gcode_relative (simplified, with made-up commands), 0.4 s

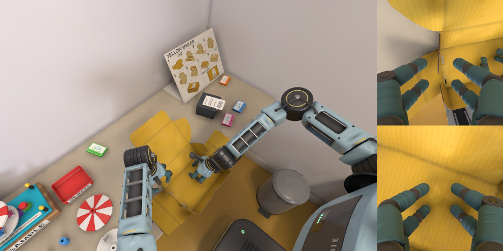R 506 -32 806, 39 16 -91, 37 -93 0, 29, tips 19 -22 131, 19 23 131, -19 23 131, -19 -24 132. L 561 129 904, -8 -14 -99, -13 -98 15, 35, tips 19 26 131, 19 -26 131, -19 -25 131, -19 25 131. Base. Camera 331 249 1595, 38 -46 -80, -75 -66 3

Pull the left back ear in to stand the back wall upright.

T1 G91 G1 X0.0 Y0.0 Z0.0 A0.0 B0.0 C0.0 S45.9
T1 M100 (thumb) 0.0 -8.9 0.0
T1 M100 (index) 0.0 8.4 -0.4
T1 M100 (middle) 0.0 10.6 -2.1
T1 M100 (ring) 0.0 -10.6 -1.9
T2 G91 G1 X-0.1 Y-1.6 Z-10.8 A0.0 B0.0 C0.0 S25.1
T2 M100 (thumb) 0.0 -5.3 0.1
T2 M100 (index) 0.0 4.4 -0.8
T2 M100 (middle) 0.0 5.0 0.0
T2 M100 (ring) 0.0 -6.1 0.1
